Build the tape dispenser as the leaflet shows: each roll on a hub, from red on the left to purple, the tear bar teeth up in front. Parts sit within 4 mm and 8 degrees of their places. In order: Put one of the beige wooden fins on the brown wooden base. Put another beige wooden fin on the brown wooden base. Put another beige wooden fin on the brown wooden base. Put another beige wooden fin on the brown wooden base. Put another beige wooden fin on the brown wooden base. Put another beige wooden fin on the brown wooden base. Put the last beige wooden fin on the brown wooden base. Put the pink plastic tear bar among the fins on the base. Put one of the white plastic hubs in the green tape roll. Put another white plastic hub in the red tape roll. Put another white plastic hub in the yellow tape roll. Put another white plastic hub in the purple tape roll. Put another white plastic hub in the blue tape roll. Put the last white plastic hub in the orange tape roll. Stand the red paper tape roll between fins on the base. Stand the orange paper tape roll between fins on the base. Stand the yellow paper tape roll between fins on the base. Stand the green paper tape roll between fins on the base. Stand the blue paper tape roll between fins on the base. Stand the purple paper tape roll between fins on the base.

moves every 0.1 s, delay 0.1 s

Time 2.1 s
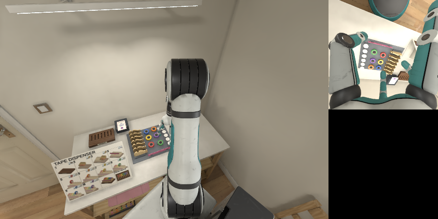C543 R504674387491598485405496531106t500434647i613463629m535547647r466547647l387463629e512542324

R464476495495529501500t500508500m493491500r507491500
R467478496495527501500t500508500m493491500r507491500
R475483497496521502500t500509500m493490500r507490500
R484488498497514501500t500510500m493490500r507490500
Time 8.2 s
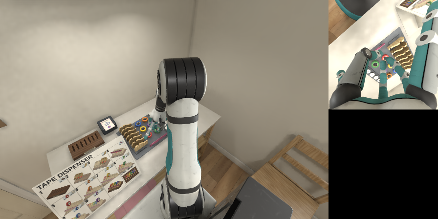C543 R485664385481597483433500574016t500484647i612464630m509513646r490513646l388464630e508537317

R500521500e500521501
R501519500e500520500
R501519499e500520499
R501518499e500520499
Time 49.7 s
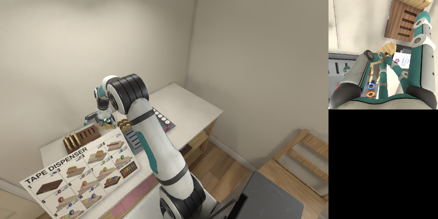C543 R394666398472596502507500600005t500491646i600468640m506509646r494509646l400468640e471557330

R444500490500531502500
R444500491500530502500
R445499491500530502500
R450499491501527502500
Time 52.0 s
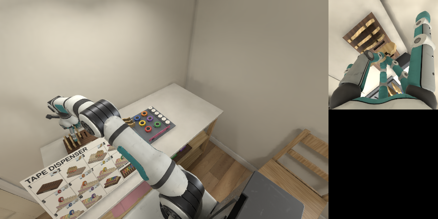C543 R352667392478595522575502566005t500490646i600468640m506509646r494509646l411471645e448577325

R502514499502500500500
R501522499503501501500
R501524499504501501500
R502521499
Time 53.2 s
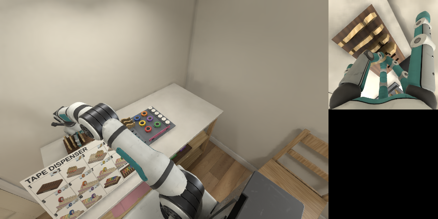C542 R352681393478594526575499566005t500490646i600468640m506509646r494509646l411471645e445582326

R501508501496500497500
R502509501497500498500t500523483r510481485
R502509501498500498500
R503509500
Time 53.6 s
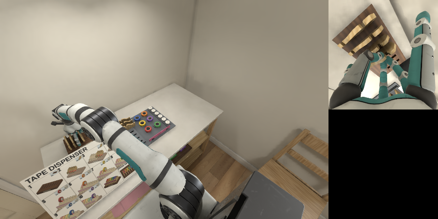C542 R351682393482596522575499566005t500490646i600468640m507508646r495509645l411471645e443587328

Rr509482486
hold
R504509500
R504508500
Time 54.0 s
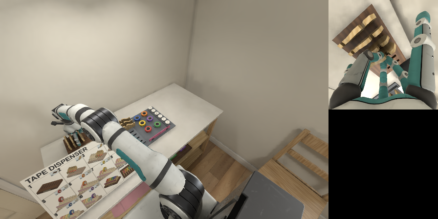C542 R351682394482596521575499566004t500490646i600468640m507508645r495508645l411471645e443588328

R504502499500500500500r508482488
R504493499501500501500
R504485499502500502500
R503479499503500502500
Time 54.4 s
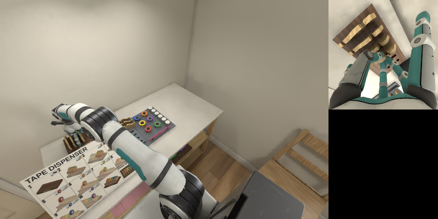C543 R352681393482596522575499566005t500490646i600468640m506508646r494508645l411471645e444586327

R503484498
hold
hold
hold
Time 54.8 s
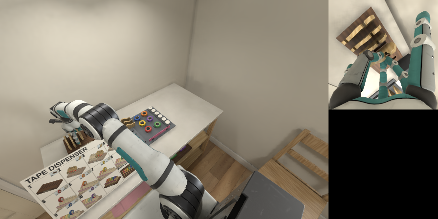C543 R352676393480595524575499566005t500490646i600468640m506508645r494508645l411471645e446581326

hold
R502503499501500504500
R502508499502500507500
R502509499
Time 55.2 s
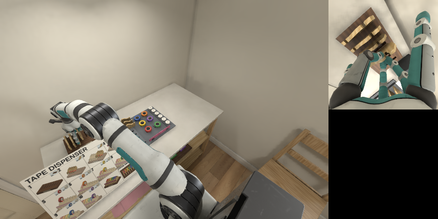C543 R352676393478594525575500566005t500490646i600468640m506508645r494508645l411471645e446580326

R502509500500500502500
R501507500
R502505500
R502503498
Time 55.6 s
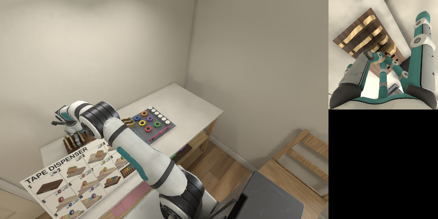C543 R352681393474593526575503566005t500490646i600468640m506508646r494508645l411471645e447580326

R503502498
R501501500498500498500t500524483m489481485r509481486
R499501503496500496500
R499503503496500496500
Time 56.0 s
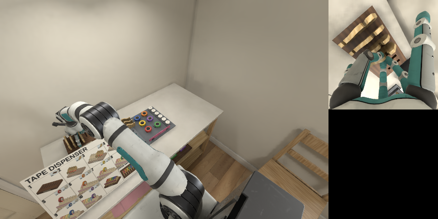C543 R352682392475594525575502566005t500490646i600468640m506508645r494508645l411471645e446581326

R500503502497500498500
R500502501498500499500
R500501501
hold
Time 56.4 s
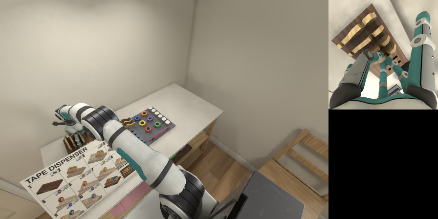C543 R352684393479596520575502566005t500490646i600468640m506508646r494508645l411471645e444587328

R502500500
hold
R501499500
Rt500519487m492485489r507486490
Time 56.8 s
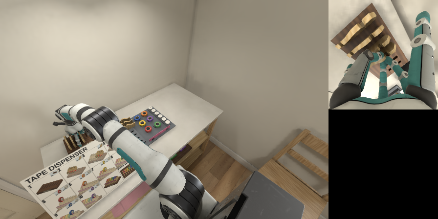C543 R352684393479596520575502566005t500490646i600468640m506508646r494508645l411471645e444587328

Rt500507496m497495497r502495497
Rt500499500m500501500r500501500
hold
Rm500500499r499500500
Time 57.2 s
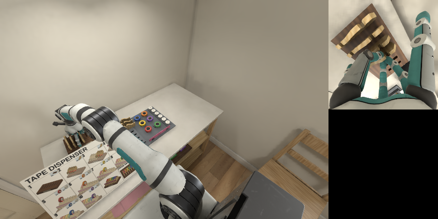C543 R351684393479596520575502566007t500488647i600468640m507509646r493509646l411471645e444587328

Rt500500499m501500499r499500499
Rt500497499i501500499m502502499r498502499l498500499
Rm502502500
Rt500497500r499502500
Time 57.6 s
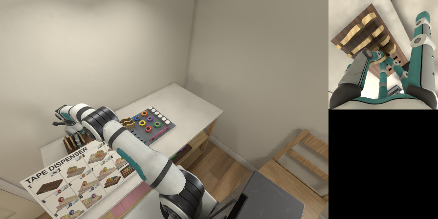C543 R351684393479596520575502566011t500486646i599468640m508510645r492510645l411471645e444587328

hold
R501497500
R501486499r500500501
R505475500500499500500
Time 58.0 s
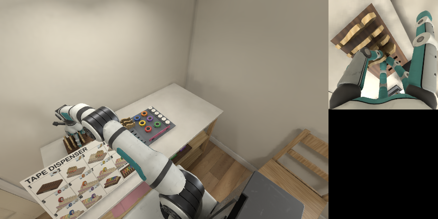C543 R351684393479596520575502566014t500485646i600468639m509512646r491512645l409471644e444587328

R522474502500490500500i505498497l492497496
R542481504500480499500i508497494m501501500r500501500l485495491
R554489505500474499500i509497492m501501501
R558496506500471500500i507498494r499501501l488496492
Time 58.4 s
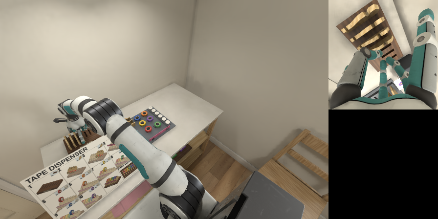C543 R360675394477596517565502576015t500483646i604466637m509512646r491512646l403468641e451575328

R560500507500470500500m500501501l491497493
R559500508500470499500l493498494
R557499510501470499500i504498496
R555499512501470499500l496499497
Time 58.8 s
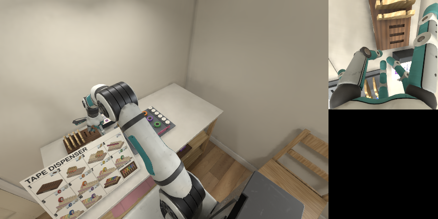C543 R385674396472596507526501597017t500483646i609465633m510513647r490513647l390464632e465562330

R553500514500469499500
R551500517500469499500i504499496l498499498
R549500519501469499500
R548499519501470498500
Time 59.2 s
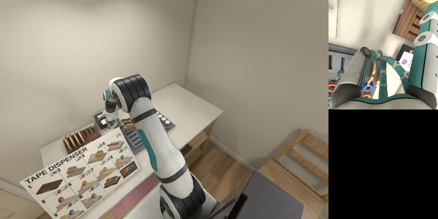C543 R408675402472596495481500598017t500483646i610464632m510513647r490513647l387464629e475559335

R546500519500471498500
R541502518500473499500
R528507513501481500500
R516512507501490499500
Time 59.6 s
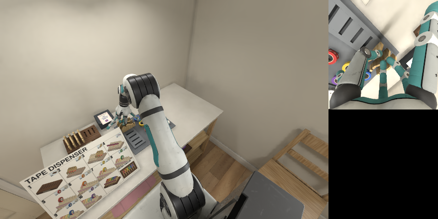C543 R427675410478596485441499581017t500483646i610464631m510513647r490513647l387463629e481562342

R507509502500496499500
hold
hold
R500499499
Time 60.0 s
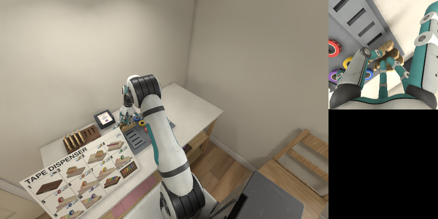C543 R431679412480596483434500575017t500483646i610464631m510513647r490513647l387463629e482564345

hold
hold
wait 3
R500499499
hold
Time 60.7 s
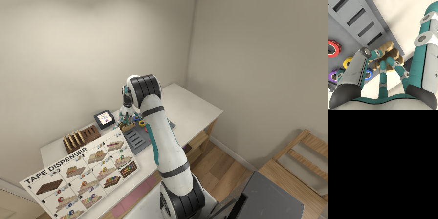C543 R431679412480597483434499575017t500483646i610464631m510513647r490513647l387463629e482564345

hold
hold
R501505499
R501511499500499500500
R501513499
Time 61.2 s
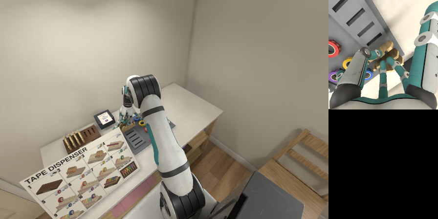C543 R431680412480597483434499575017t500483646i610464631m510513647r490513647l387463629e482565345

R501511500
R501506500
hold
hold
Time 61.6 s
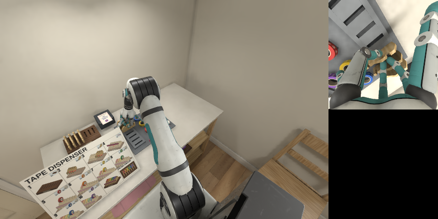C543 R431685412480597483433500574017t500483646i610464631m510513647r490513647l387463629e481567346

Rt500501501i502499498m499498500r502498500
Rt500504501m497496500r504495500
Rt500505500m497496500
Rt500506499m497495499r504495499
Rt500506500m497495500r504494500
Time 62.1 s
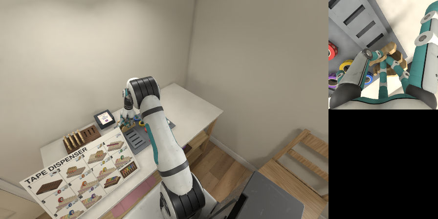C543 R431685412480597483433500574011t500486647i611464631m508511647r493510648l387463629e481567346

Rt500502499m499498499r502497498
Rt500511493i500500499m493492494r507490493l502501501
Rt500520485i498501502m488485487r512484486l504501504
R500498499t500526480i495502504m485481483r515480482l506502505
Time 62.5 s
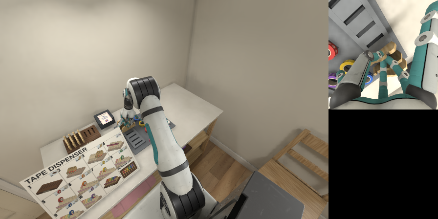C543 R431685412480597483433500574007t500488647i611464631m507509647r494509648l388464630e481567346

R501488499i494502505l506502505
R500475499500501500500t500525482i494502505m486481484r514480483l506502505
R495460498500504500500i494502505l506502505
R487454496500508500500i496501503l506502504
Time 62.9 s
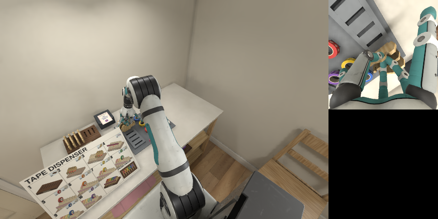C543 R431680411480597483434499575005t500490646i604466637m506508646r495508647l395466635e482565345

R472467493500518501500l506502504
R457486489499527501500l505502504
R450496488499531501500l506502504
R449498488500532502500l504501502
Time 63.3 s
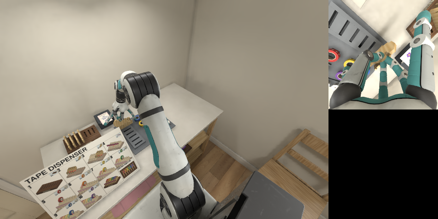C543 R419666409476596488455499589005t500490646i600467640m506508646r495508647l401468640e480559338

R449499488500532502500l501500500
R450499488500532502500t500524483l501500500
R449499488500532502500l503501501
R450499488500532502500
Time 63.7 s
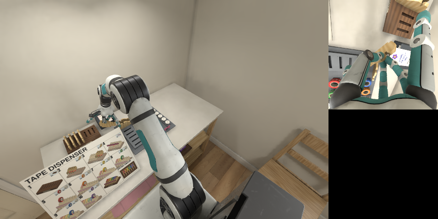C543 R396666405472596501501499600005t500490646i600467640m506508646r495508647l405469642e472560333

R450499488500531502500i499500500r514479483l504501502
R451499488500530502500
R452498489500530502500
R454498489501530502500i496502502r514479482l502501501
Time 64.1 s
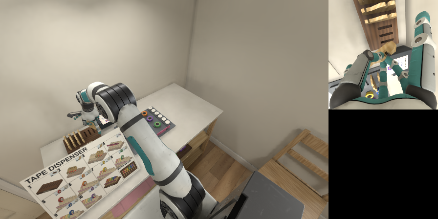C543 R374666400473595514546500589005t500490646i599467640m506508646r494508647l409470644e461565329

R465500491501523502500i494502503
R477502495500515502500i494502504
R490501499500508501500i494502503
hold
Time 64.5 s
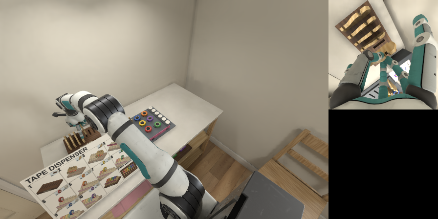C543 R358667397478595522573501568005t500490646i594469643m506508646r494508647l411471645e451574327

hold
R502499499500500501500
hold
hold
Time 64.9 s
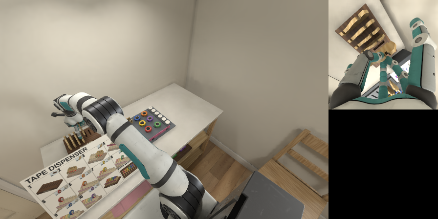C543 R357667397478595523575501566005t500490646i590471645m506508646r494508647l411471645e450575327

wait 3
R502498501
hold
R502499500
hold
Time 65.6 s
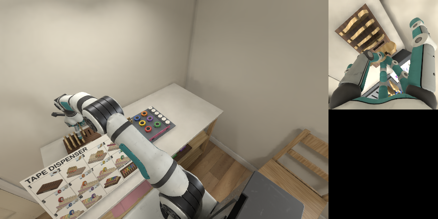C543 R357667397478595523575502566005t500490646i590471645m506508646r494508647l411471645e451575327

hold
R502507500501500500500
R502516500502500500500
R502524499503500499500
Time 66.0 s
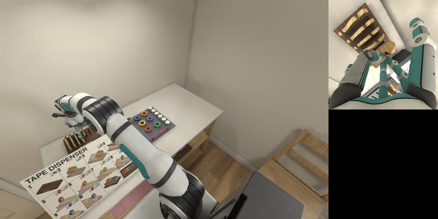C543 R358670397478595524575501566005t500490646i590471645m506508646r494508647l411471645e450575327

R502524500503500500500
R502519500502500500500
R502512500
R501507500
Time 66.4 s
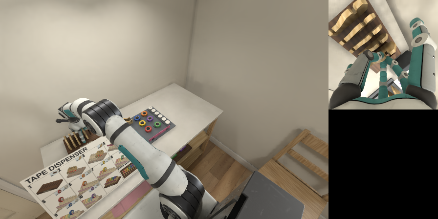C543 R358679397479594527575498566005t500490646i590471645m506508646r494508647l411471645e449578327

R501505500
R502503499
R503501499
R502501500498500498500
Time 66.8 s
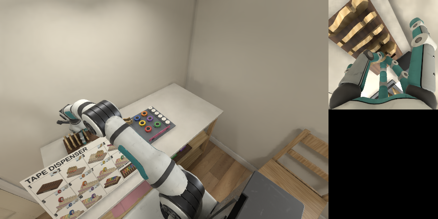C543 R358682397479594527575498566005t500490646i590471645m506508646r494508647l411471645e448579328

R500501502496500497500
R499503503496500497500
R499503503497500497500
R500503501498500498500
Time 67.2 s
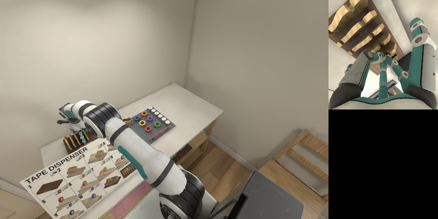C543 R357683397483596523575498566005t500490646i590471645m506508646r494508647l411471645e447584329

R501502501
hold
R501499500
hold
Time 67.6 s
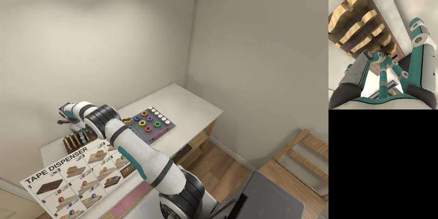C543 R357684398484596521575498566005t500490646i590471645m506508646r494508647l411471645e446586330

hold
Rt500518488i499500500m489485489r511483487
Rt500506496i499500500m496495496r504494496
Rt500499500i501500500m500501500r500501500
Ri501500500
Rm500501500r500501500
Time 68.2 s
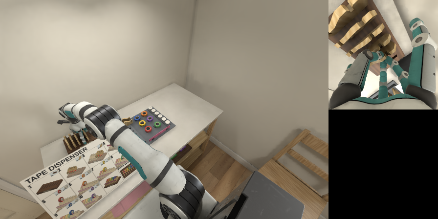C543 R357684398484596521575498566008t500488646i590471645m507510647r493509648l411471645e446587330

Rt500500499m500500499r500500499
Rt500497499m501502499r499502499
Rt500496499m502502499r498502499
Rt500496500m502502500r498502500
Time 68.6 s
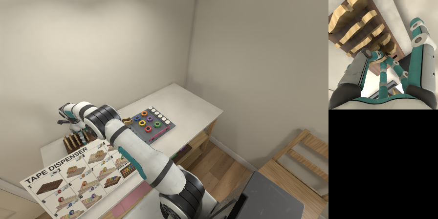C543 R357684398484596521575498566011t500486646i590471645m508511646r493511647l411471645e446587330

hold
R501497500
R501487500t500498501
R504476500500499500500
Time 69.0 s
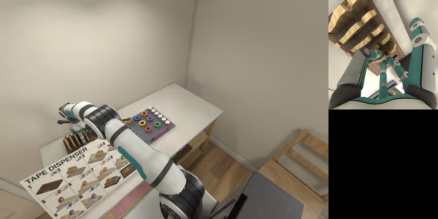C543 R357684398484596521575498566016t500483646i590471645m509513646r491512647l411471645e446587330

R518474505500490500500t500500501i507498496r499502500l492497496
R533481510499479500500i513496492l487496492
R542489514499473500500t500501500i515495490m501501500l484495490
R545496515499471500500i513496491l487496491
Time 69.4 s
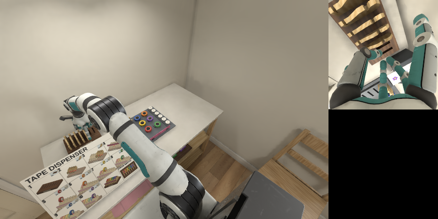C543 R366675401480596517560498580017t500483647i598468640m509513646r490514647l402468641e452577330

R546499514499470500500i509497493l489497492
R546499515499470500500i507498495l492498494
R546499515499470499500i505498496l495498496
R546499515500470499500i503499497
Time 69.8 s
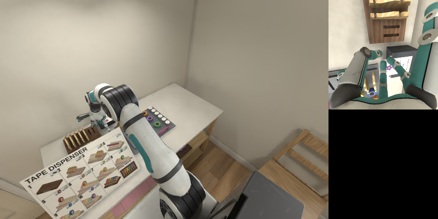C543 R385674407475597506519499598018t500483646i611464631m510513646r490514647l388464631e463569335

R546499514500470500500r500499499
R546499515499470500500i502499498
R546499515499470499500i502499498
R545499515499470499500
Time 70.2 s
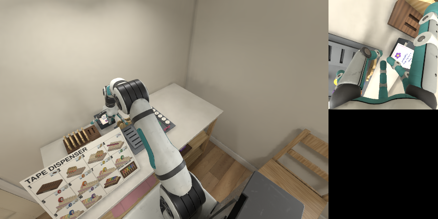C543 R405674413475597494474499597017t500483646i610464632m510514646r490513646l388463630e471567341

R543499514500471500500i502500498
R539502513500473500500
R528508508500481499500
R515512504500490499500
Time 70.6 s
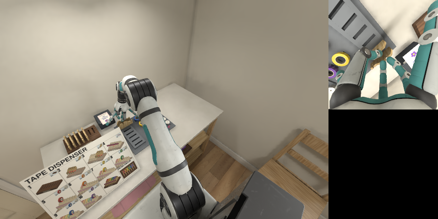C543 R422675418479597484438500578017t500483646i613464629m510514646r490513646l388463630e478569347

R506509501
R502503500500499500500
hold
hold
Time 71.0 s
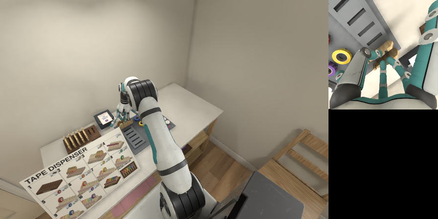C543 R425678419481597483433500575017t500483646i613464629m510514646r490513646l388463630e479571349

hold
hold
hold
R500499499
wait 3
R501506498
R501512498
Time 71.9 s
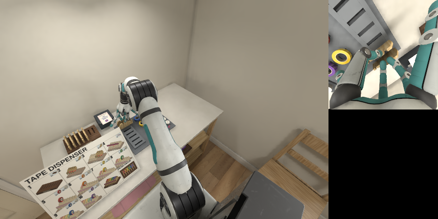C543 R425679419481597483433500575017t500483646i613464629m510514646r490513646l388463630e479572349

R501514499
R501512499
R501507499
hold
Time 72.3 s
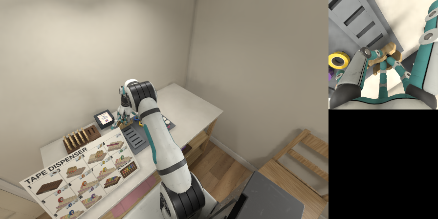C543 R425685418481597483433500575017t500483646i613464629m510514646r490513646l388463630e478574350

hold
Rt500501500m499499500
Rt500504500m497496500r502497500
Rt500504500
Rt500504500m497496500r503497500
Rt500504500m497496500r503497500
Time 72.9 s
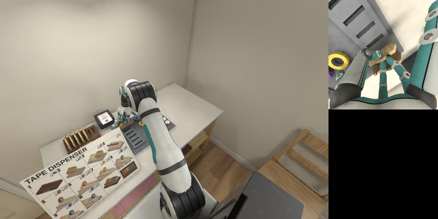C543 R425685418481597483433500575012t500486646i613464629m508511647r491512646l388463630e478574350

Rt500499500m499500500r503496500
R501497500t500501500m499498499r500499500
R501487499t500511494i497501503m494491494r505493495l502501502
R500474499500501500500t500521486i494502505m489485488r510487488l505502504
